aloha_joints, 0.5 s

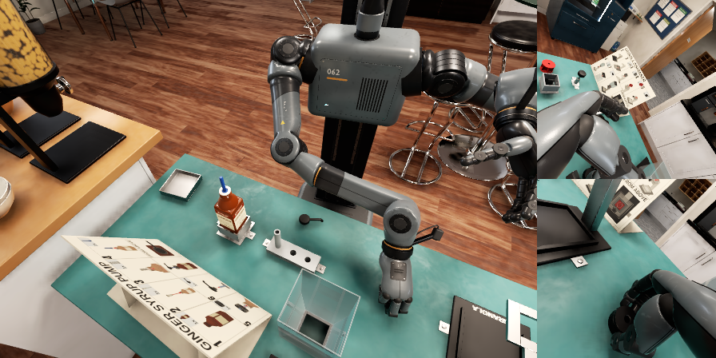R joints 59 -2 -66 68 19 -75 69, 579 204 781, -1 0 -100, 98 18 -1, 37, tips 17 19 124, 26 73 124, 6 73 125, -13 40 67. L joints -12 69 45 137 -115 69 -54, 480 275 1128, 75 -61 -26, -53 -78 32, 96, tips 17 13 122, 29 -106 124, 6 -107 125, -18 -107 121. Torso joints 560. Base. Camera 886 31 1523, -60 -26 -76, -33 94 -6
[-0.213, 1.197, 0.780, 2.398, -2.011, 1.198, -0.942, 1.00, 0.017, 0.013, 0.122, 0.029, -0.106, 0.124, 0.006, -0.107, 0.125, -0.018, -0.107, 0.121, 1.033, -0.033, -1.149, 1.192, 0.334, -1.315, 1.211, 0.39, 0.017, 0.019, 0.124, 0.026, 0.073, 0.124, 0.006, 0.073, 0.125, -0.013, 0.040, 0.067, 0.560, 0.000, 0.000, 0.000]

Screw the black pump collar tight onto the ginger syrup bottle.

[-0.213, 1.197, 0.781, 2.398, -2.010, 1.198, -0.942, 1.00, 0.017, 0.013, 0.122, 0.029, -0.106, 0.124, 0.006, -0.107, 0.125, -0.018, -0.107, 0.121, 1.033, -0.033, -1.149, 1.192, 0.333, -1.315, 1.211, 0.21, 0.018, 0.030, 0.122, 0.026, 0.069, 0.123, 0.006, 0.068, 0.123, -0.013, 0.040, 0.064, 0.561, 0.000, 0.000, 0.000]
